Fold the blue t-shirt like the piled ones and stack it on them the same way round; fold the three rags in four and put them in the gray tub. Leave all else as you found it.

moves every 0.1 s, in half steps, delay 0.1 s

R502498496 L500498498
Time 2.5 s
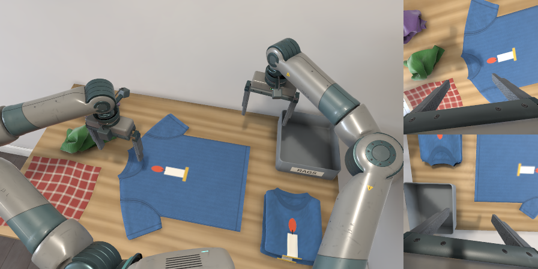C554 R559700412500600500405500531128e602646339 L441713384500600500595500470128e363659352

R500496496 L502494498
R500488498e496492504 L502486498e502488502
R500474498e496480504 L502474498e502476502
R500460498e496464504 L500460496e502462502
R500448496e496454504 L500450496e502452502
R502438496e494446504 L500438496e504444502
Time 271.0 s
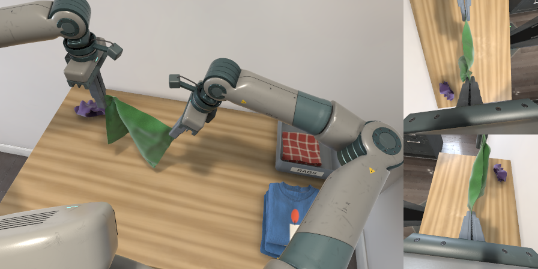C554 R487674376459590511525500597002e590629334 L438660388500600500482500402002e357606371

R532484497493496470500 L508518492e514498507
R532482497493496470500 L510518492502500504500
R530484495493494472500 L510518492
R528482495493494472500 L510518492
R526484497493494472500 L512516493500500502500
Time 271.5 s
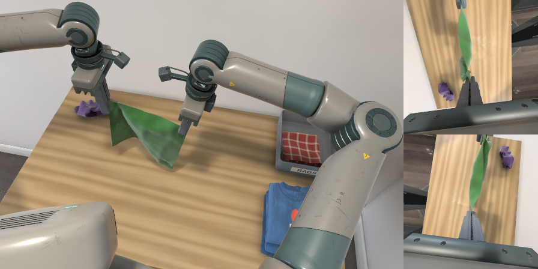C554 R493671376479598505522499598002e584618338 L440664387497600501482500402002e359606372

R524482497493496470500 L512516493
R522484497493496472500 L512516493502500504500
R516488497495498480500
hold
L502500496
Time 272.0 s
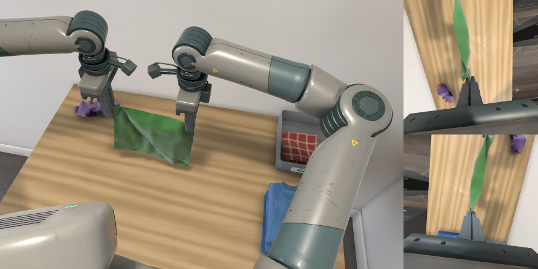C554 R498668376498600500518500598002e576611341 L442668386495600501482500402002e362606374

hold
hold
hold
hold
hold
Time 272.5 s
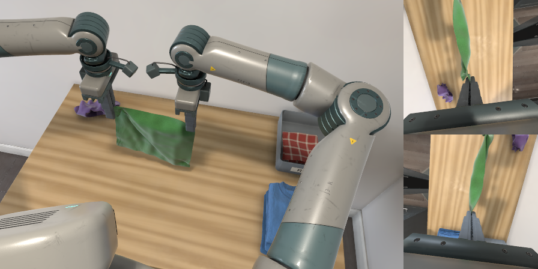C554 R498668376500600500519500598002e575610341 L443668386495600501482500402002e362606374

hold
hold
hold
hold
hold
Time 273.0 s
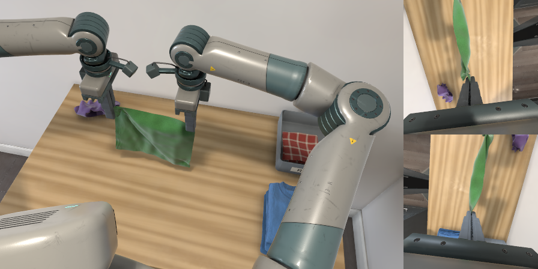C554 R498668376500600500519500598002e575610341 L442668386495600501482500402002e362607374

hold
hold
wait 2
R510506496 L504504498500500504500
R518512497 L508510500502500508500
R524518501 L510518504502500510500
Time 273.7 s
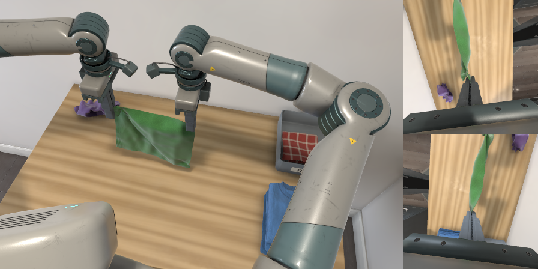C554 R498668376500600500518500598002e576610341 L442668386495600501482500402002e362606374

R526522505 L512520509503500512500
R524524511 L509524512503500512500
R517526517 L507524518503500512500
R513526523 L507528522504500510500
R511530529e496514506 L509530528502500508500
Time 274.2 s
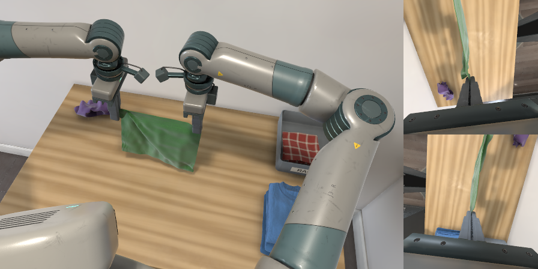C554 R503673378500600500518500598002e579614340 L444673389486599502482500402002e369607377

R510534537e492520510 L510534537502500506500
R512538543 L510538544502500506500
R512540551 L512540551
R512542555 L512542555504500504500
R512542555 L511542557504500504500
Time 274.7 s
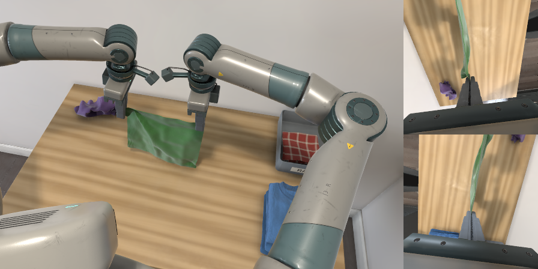C554 R505680386500600500519500598002e577618342 L446680397481598503482499402002e375611380

R512542555 L512540555504500506500e535518514
R512540555502498498500 L512540553
R512542553504498498500 L514540555504502502500
R514540555 L512540555
R514542555 L512542555504502498500
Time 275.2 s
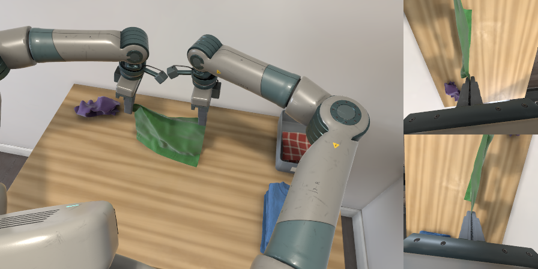C554 R507689398500600500518500598002e573624345 L448689409478597504482500402002e381615383

R512542555504500500500 L512540555504500498500
R512540553 L512540553504500498500
R512538551506500500500 L512538551504500500500
R512536549506500498500 L512534549506500500500
R510532546506500498500 L512532547506500498500
